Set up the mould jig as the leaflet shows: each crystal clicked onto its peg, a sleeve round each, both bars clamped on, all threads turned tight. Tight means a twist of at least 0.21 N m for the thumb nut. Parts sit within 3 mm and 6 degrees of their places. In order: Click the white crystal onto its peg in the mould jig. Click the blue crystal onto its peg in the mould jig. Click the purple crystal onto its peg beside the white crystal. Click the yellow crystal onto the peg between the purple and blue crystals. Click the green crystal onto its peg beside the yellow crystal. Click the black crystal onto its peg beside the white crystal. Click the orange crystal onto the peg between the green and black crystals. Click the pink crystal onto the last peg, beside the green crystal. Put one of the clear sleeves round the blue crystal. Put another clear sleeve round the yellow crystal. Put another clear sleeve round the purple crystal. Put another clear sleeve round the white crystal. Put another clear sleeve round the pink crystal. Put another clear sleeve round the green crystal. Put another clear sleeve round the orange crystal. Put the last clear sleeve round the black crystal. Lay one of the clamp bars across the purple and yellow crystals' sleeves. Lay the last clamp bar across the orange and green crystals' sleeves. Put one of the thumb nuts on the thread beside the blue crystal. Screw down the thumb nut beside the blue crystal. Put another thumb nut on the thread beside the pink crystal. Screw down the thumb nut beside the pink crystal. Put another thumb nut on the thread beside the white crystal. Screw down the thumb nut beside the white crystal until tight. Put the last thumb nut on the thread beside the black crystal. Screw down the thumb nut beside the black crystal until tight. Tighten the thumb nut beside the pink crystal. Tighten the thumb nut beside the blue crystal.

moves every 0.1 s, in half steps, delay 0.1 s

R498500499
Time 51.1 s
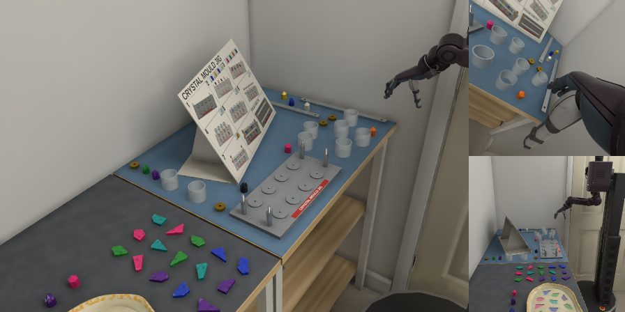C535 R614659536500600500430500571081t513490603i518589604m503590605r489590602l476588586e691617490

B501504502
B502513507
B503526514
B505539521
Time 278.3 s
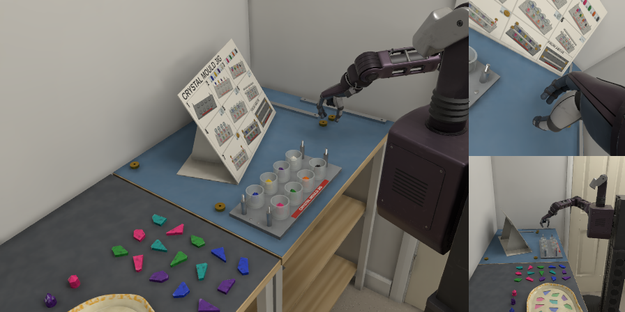C535 R561666532500600500428500569030t513518605i520560606m505560605r492534555l482533550e645618512

R519500550500538500500m500501500
R519500550501538498500
R519500550503540499500
R517498549502538501500e485492504
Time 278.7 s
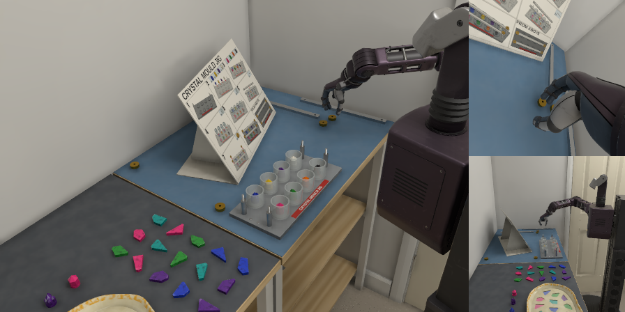C535 R565666543500600500450501587031t513517604i520560606m505561605r492534555l482533550e644618513

R517498549500538500500t500501500
R519498550501538498500
R518500548501538498500e480492506
R519500550502540501500e478480505
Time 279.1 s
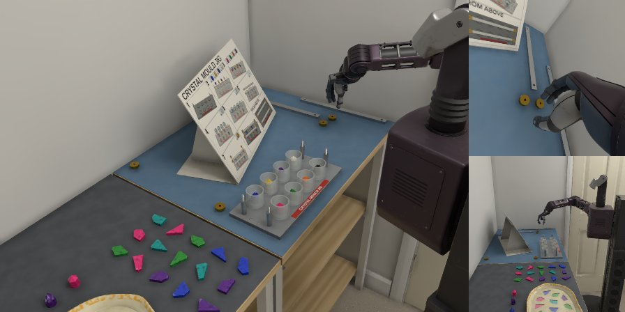C535 R569666554501600499476501597030t513518604i520560606m505561605r492534555l482533550e641617514

R519498550502540501500e473474506
R517498549501538498500e470470504
R517498549501538498500e465474504
R519498550503538499500e464484506
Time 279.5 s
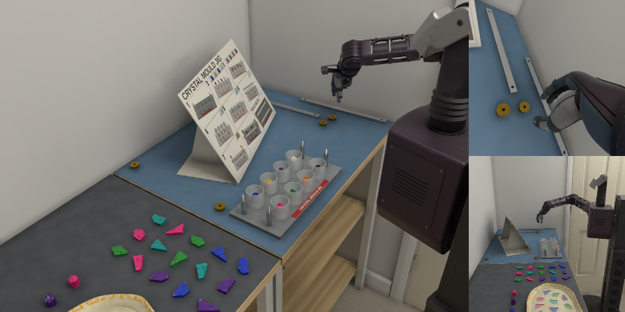C535 R573667565500600499504501600030t513518604i520560606m505561605r492534555l482533550e635612515

R520500548502538501500e462488507
R518508548500538500500e457496507
R516514547501538498500e455506506
R515526540501538498500
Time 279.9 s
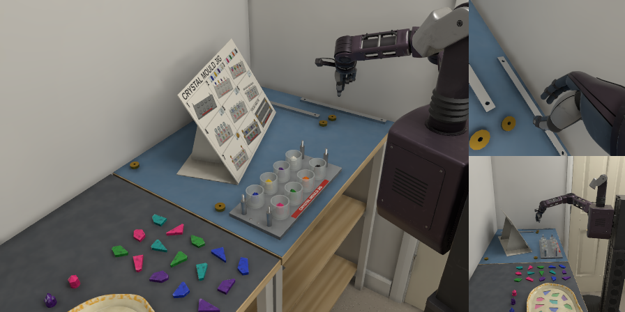C535 R577668576500600499531501595030t513518604i520560606m505561605r492534555l482533550e627610516

R512536532503538499500
R509544519503538499500
R505544509503534499500
R502526501500520500500
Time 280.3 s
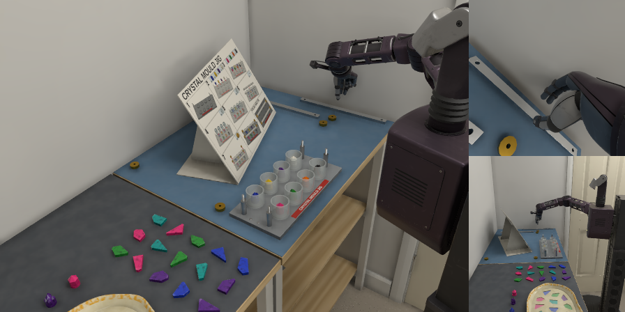C535 R579676582500600499556500583030t513518604i520560606m505561605r492534555l482533550e617615518

hold
R499498497
hold
R501500498
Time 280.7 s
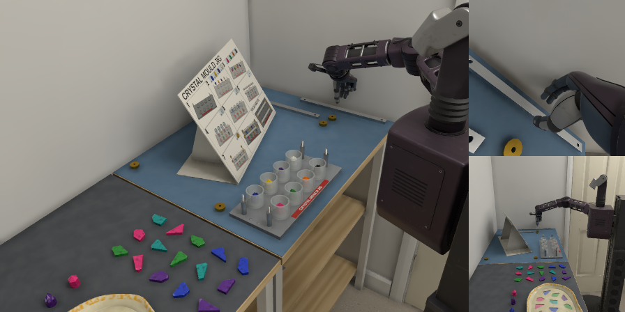C535 R579678582500600499561501580030t513518604i520560606m505561605r492534555l482533550e614617518

R504512502503500499500
R509526504
R509538504
R509544504
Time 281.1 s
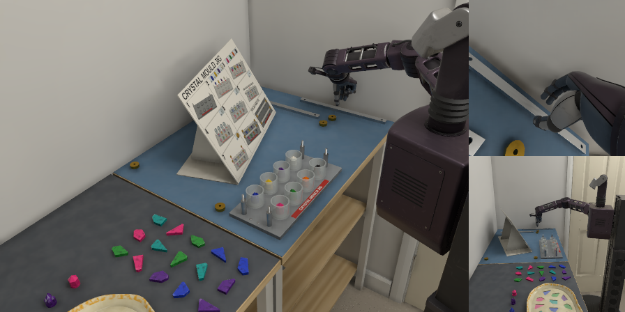C535 R580681582501600500560499580029t513518604i520560606m505558605r492534555l482533550e614619518

R506542505
R505534502499500502500m500505501
R505520502m500506501
Rm500508502
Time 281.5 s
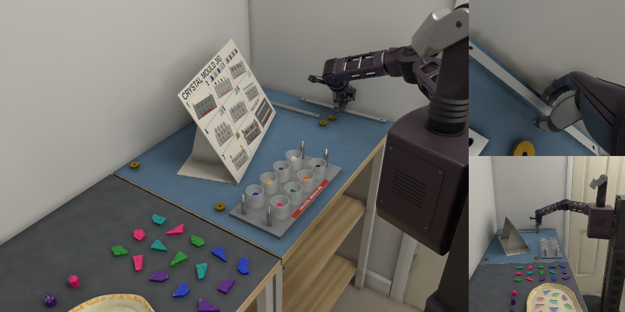C535 R580688583501600502560498580028t513518604i520560606m505556604r492534555l482533550e613623519

Rm500509502
Rm500510502
hold
R507514503m500511503
R501502503500500500500m500512503
Rm501513503
Rm501513503
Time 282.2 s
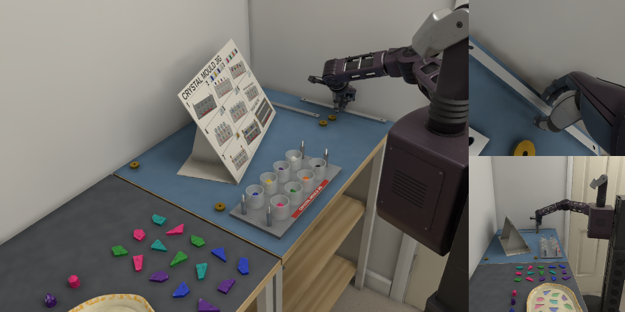C535 R580688583502600502560497580028t513518604i520560606m505557604r492534555l482533550e613623519

Rm501510501
hold
Rm501507500
Rt500505500m501497500
Rm500493499
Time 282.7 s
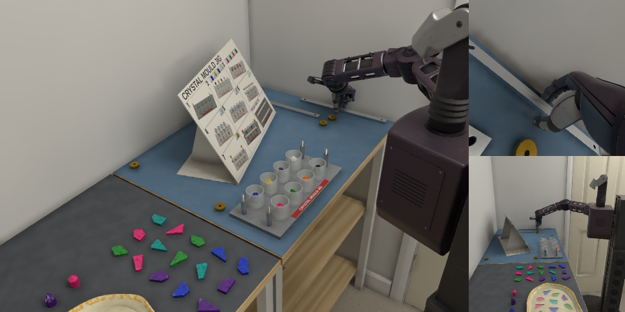C535 R579688583502600503560497580031t513518604i520561606m505563607r492534555l482533550e613623519

Rm500492499
Rt500504500m500495499
Rt500503500m500500499
Rt500503500
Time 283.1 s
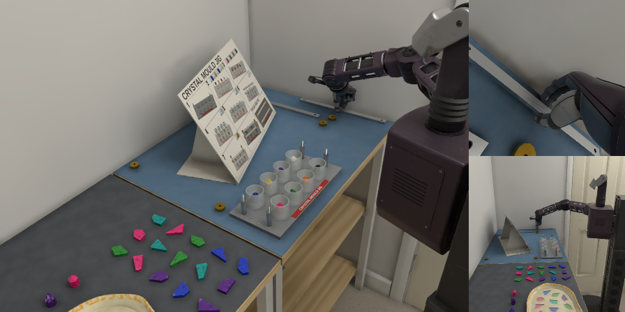C535 R580688583501600502560497580021t513524604i520560606m505555606r492534555l482533550e613623519

Rt500504500
Rt500504500
Rt500504500
Rt499500500i500499500m501500500
Rt500506498i500495499m500496499l500500499
Rr500500498l500500498
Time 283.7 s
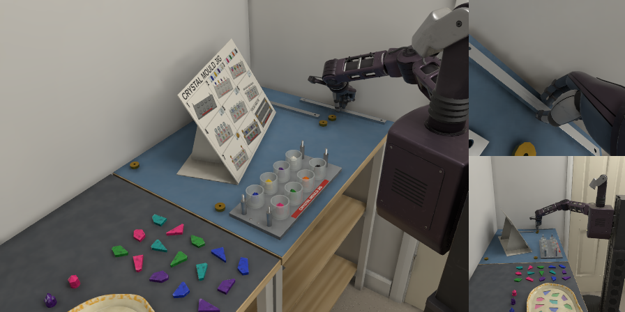C535 R580688583501600502560498580018t513528605i520560605m505555605r492534555l482533550e613623519

Rt501507498
Rr500500498l500500498
Ri500499500m500497499r500501498
Rt500504499
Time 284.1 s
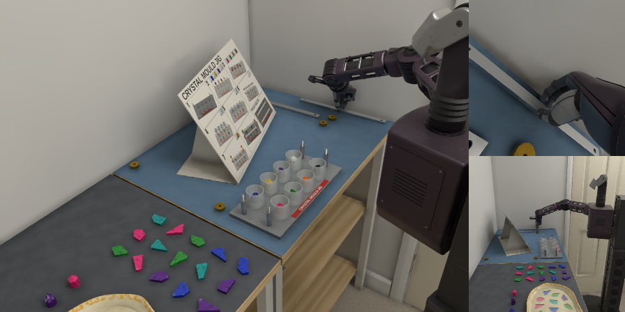C535 R580688583501600502560498580009t513532603i520556605m505553604r492534553l482533548e613623519

Rt500504499i500499500l500500499
Rt500505498i500498500m500497499r500500499
Rt500506498m500496499r500500498l500501499
R499502497t501507497i500498499l500501499
R498502495t501509497i499498499m500495498l500501498
R494502493t501510496i499498499r500501499
R492502490t501510496m499494498r500501498
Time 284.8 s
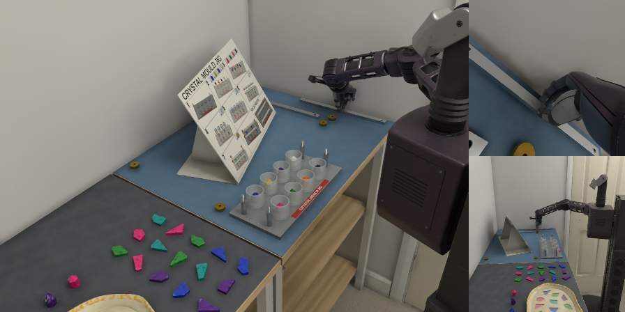C535 R580688583501600502560498580007t514533603i519552604m506553605r492534550l482534546e613623519

R489502486t501511495i500498499m499492497l500500499
R490502484t501512495i500497499
R491502485t501513495m500491497r499501499l500500499
R494502489l500501499
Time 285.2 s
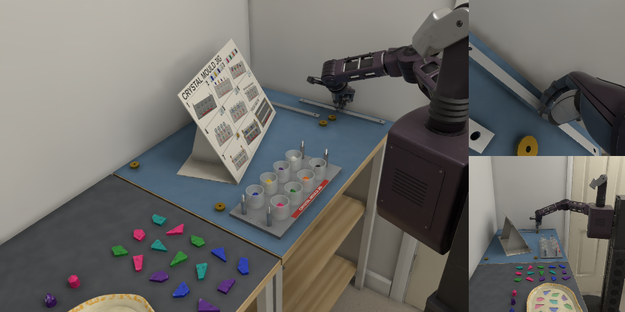C535 R578688581501600502560498580007t513534603i519552604m505554605r492535548l482534544e613623519

R495502491r500501499
Rr500500499
hold
hold
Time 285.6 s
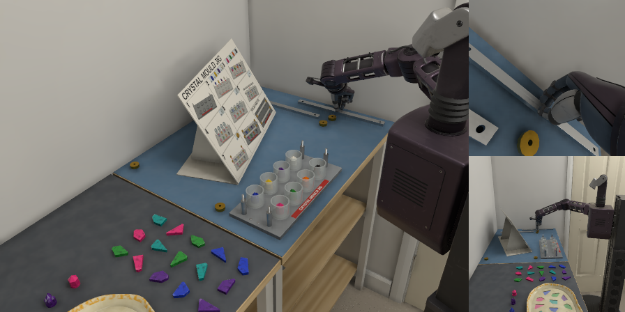C535 R578688580501600502560498580006t514535603i519552604m506554605r491536547l481535543e613622519

R497500497
R497496497t501512494
R503490499497500501500t500506497i500499500m499495498r500500501l500499501
R508488501497500503500t499493500i501506501m499501499r500497503l501498503
R509490500t499483502i501510502m500505499r500498507l501498505
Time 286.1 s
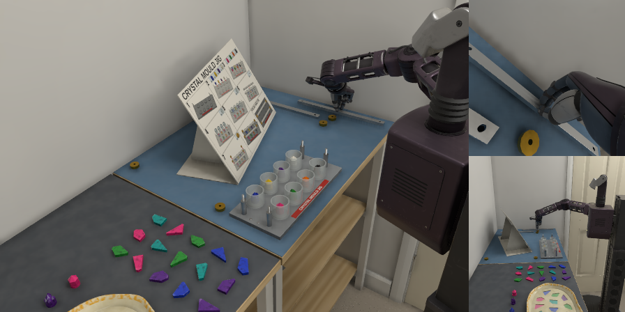C535 R578687580501600501560498580004t514536602i519550603m506555606r491536547l481535543e613622519

R503494497t499482502i501509502m500507500l500499503
Rt500487502l500500502
Rt500495501r500500502l500500501
Rr500500502
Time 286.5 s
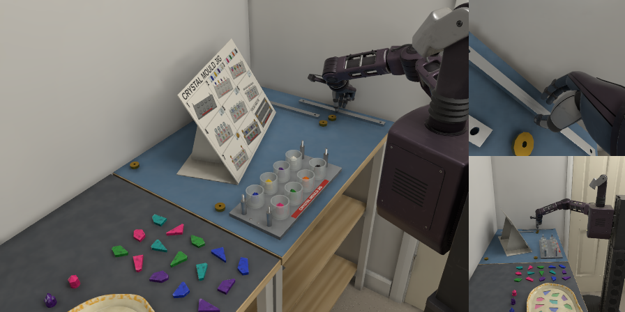C535 R579686580500600500560500580029t512519604i520560605m505560605r491534554l482533547e614622519

Rl500500501
Rl500500501
Rl500500501
hold
R501496498l501500501
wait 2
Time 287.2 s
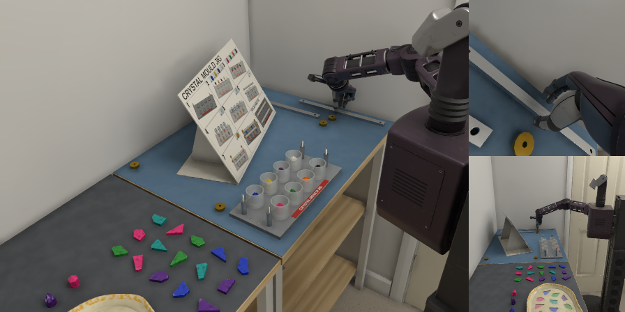C535 R579686581500600500560500580030t513518605i520560606m505561605r491534556l482533549e614622519

hold
R502502496
R503506497500502500500
R503510497
R501512498
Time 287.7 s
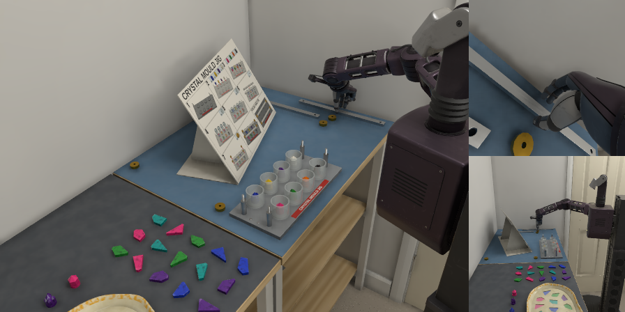C535 R579687581500600500561500579030t513518605i520560606m505561605r492534556l482533550e615622519

R499510497
R499508497
hold
hold
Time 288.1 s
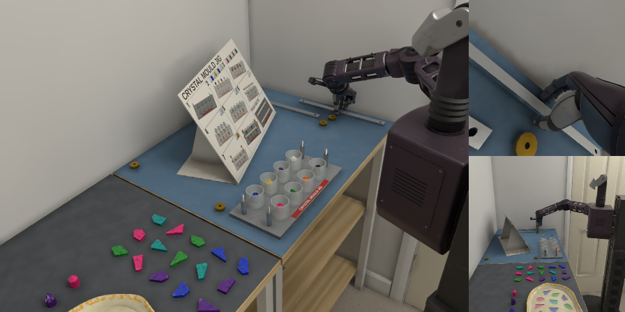C535 R579689581500600500561500579030t513518605i520560606m505561605r492534556l482533550e614623519

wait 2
R499502497
hold
R499504497
R499498497
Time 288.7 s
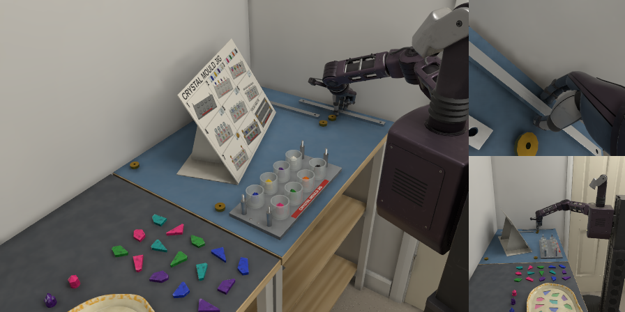C535 R579690581500600500561500579030t512518605i520560606m505561605r492534556l482533550e614624519

hold
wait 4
Rt500506500i500494500m500496500
hold
Rt500506500i500494500m500495501
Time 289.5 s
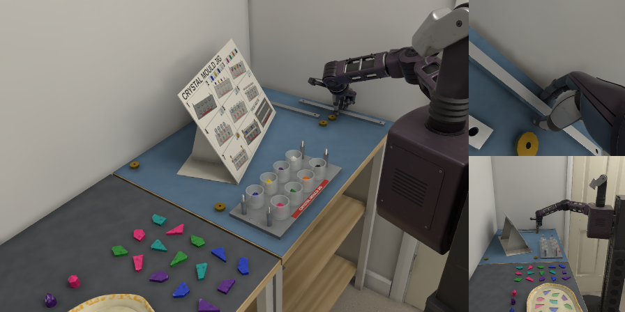C535 R579690581500600500561500579029t513519605i520560606m505560605r492534556l482533550e614624519

Rt500506499i500494499m500495500
Rt500506500i500494500m500495500
Ri500498500m500494500
Rt500500499i499500500m500495500
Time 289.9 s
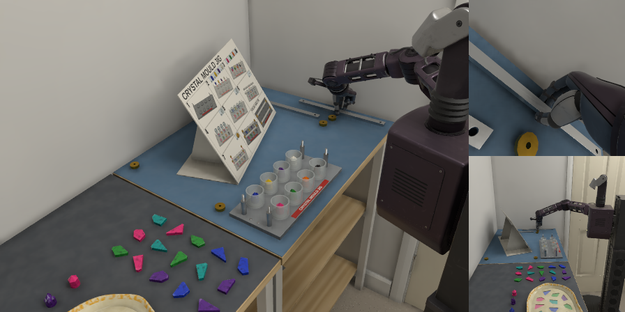C535 R579690581500600500561500579016t513525605i521553606m505554605r492534556l482533550e614624519

Rt500506498i499496499m500498499
Rt501513496i499492498m500495497r500500498l500500499
Rt502521493i498489497m500493496l500500498
Rt502521492i498489496m500492496r500500497
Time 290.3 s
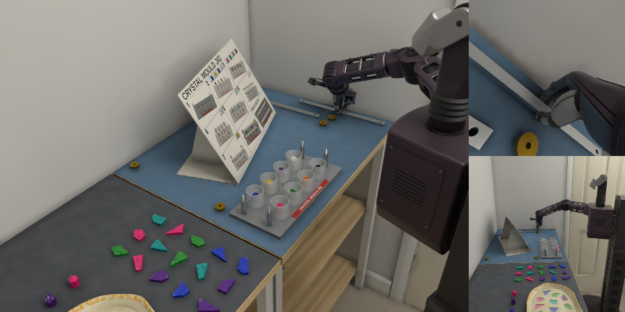C535 R579690581500600500561500579014t513526605i520552606m505552605r492534555l482533549e614624519

Rt502521492m499491496l501500498
Ri499488496r500500498l501500498
Rt502520493r500500498
Rr500500498l500500498
hold
Ri497489496r500500498l500500498
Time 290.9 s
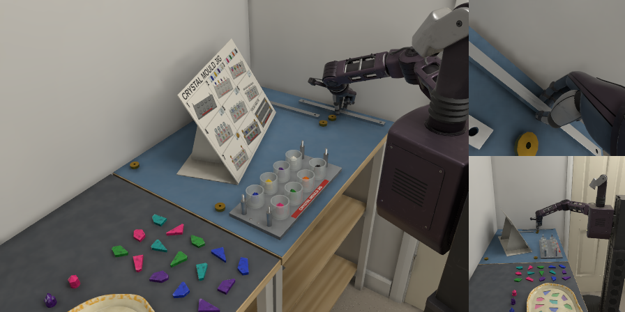C535 R579690581500600500561500579013t513527605i521552606m505552605r492534551l482533546e614624519

R498482495500494500500
R497450492500484500500
R491418485500474500500r500501498l500501499e537448495
R481402469500466500500e539434491
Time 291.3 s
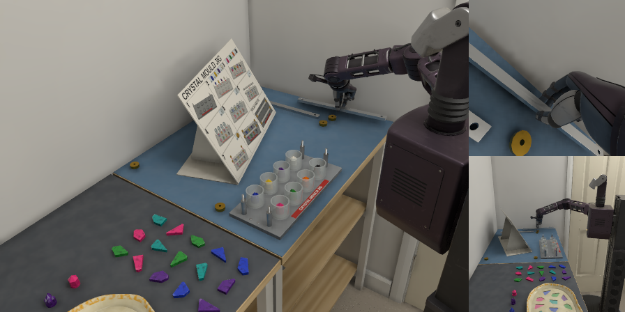C535 R579683580500600500555500583013t512527605i520552606m505552605r492534550l482533544e616621519

R467408448500462500500e536434488
R454428427500460500500e526436486
R446454414498460499500e517452488
R439476407498462499500r500501499l500501499e509468491
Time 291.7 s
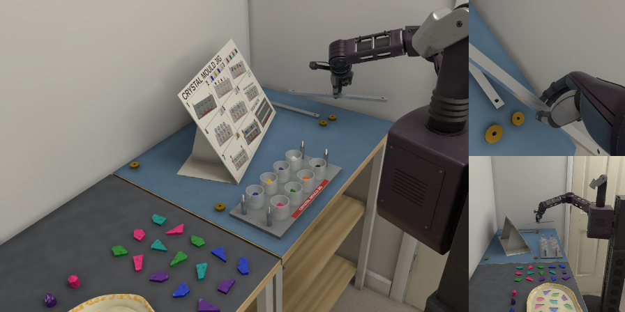C535 R571667568500600501530499595013t512527605i520552606m505552605r492534548l482534544e624608516

R437492401500462500500e498482495
R435498401500460500500e493486497
R433498400497460501500e483488499
R433498400497460501500e474488499
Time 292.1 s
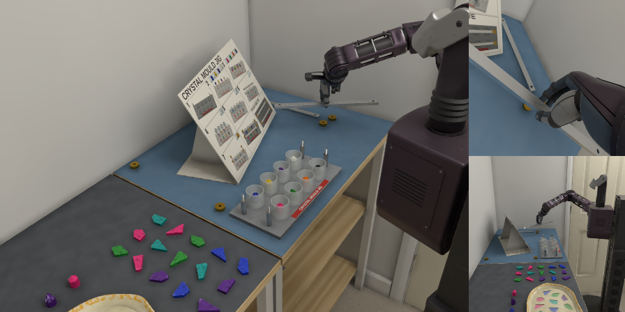C535 R559665549500600501503499600013t512527605i520552606m505552605r492535547l482535543e624603515

R435498401500460500500e470486498
R435498401500460500500e456470491
R435498401497460501500e448468488
R435498401498462499500e449476490
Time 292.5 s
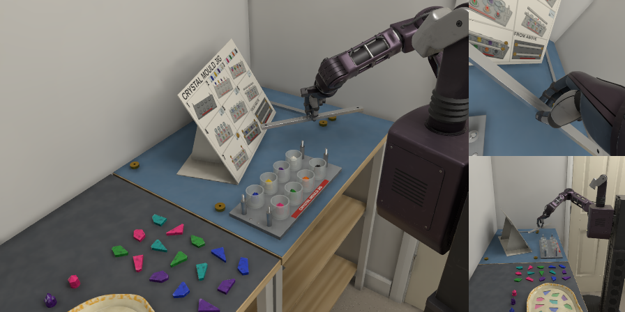C535 R545665529500600501474499597013t512527605i520552606m505552605r492535547l482535543e617598514

R437500401498462499500e446492493
R437500401499462502500e443492490
R437500401499460502500e440492486
R438498404500460500500e439496485
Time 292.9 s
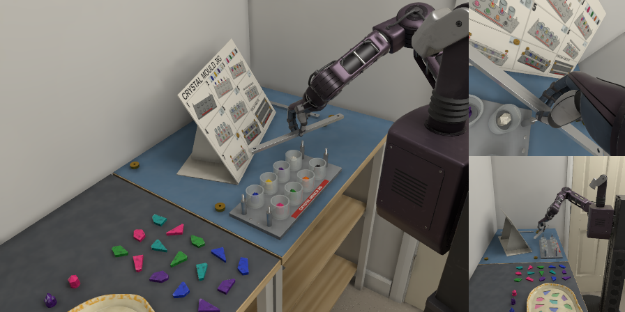C535 R532665508500600500449500586013t512527605i520552606m505552605r492535547l482535543e604595512

R438500404500462500500e432496480
R441504408500464500500
R448510420500466500500
R462518439497474501500
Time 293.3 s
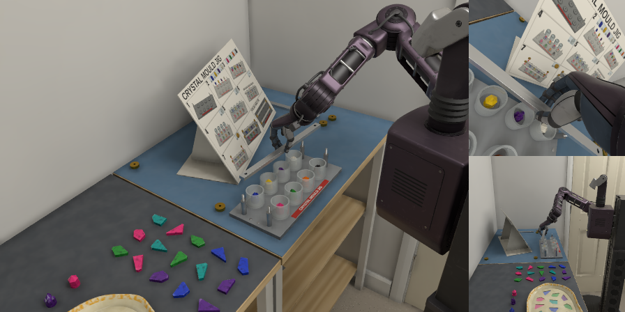C535 R520666489501600501427500569013t512527605i520552606m505552605r492535547l482535543e590594508

R477516463497484501500
R490508482
hold
hold
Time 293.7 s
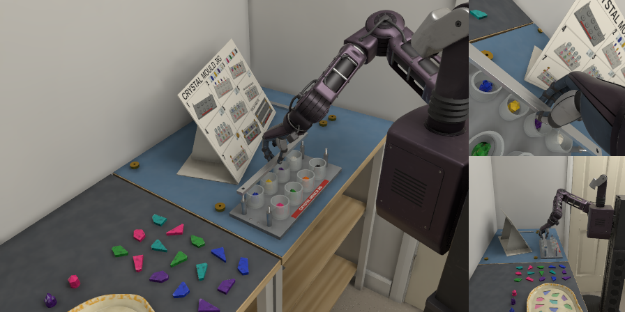C535 R515669483500600500421500561013t512527605i520552606m505552605r492535547l482535543e584597506

hold
hold
hold
R500500500
hold
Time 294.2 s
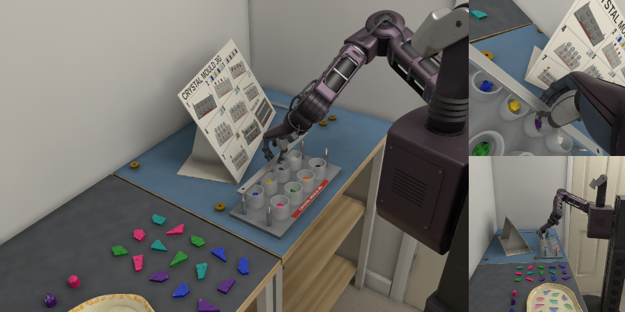C535 R516669483500600499421500561013t512527605i520552606m505552605r492535547l482535543e584597506

hold
hold
R498500495
R496502494
R498504495
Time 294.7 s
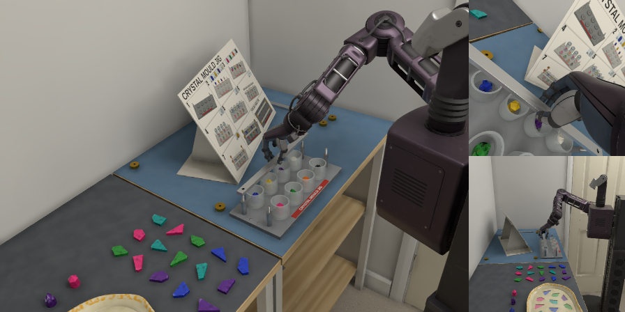C535 R515669483500600499421500561013t512527605i520552606m505552605r492535547l482535543e584597506

R499504497t501520493i499489496r499501499
hold
hold
hold
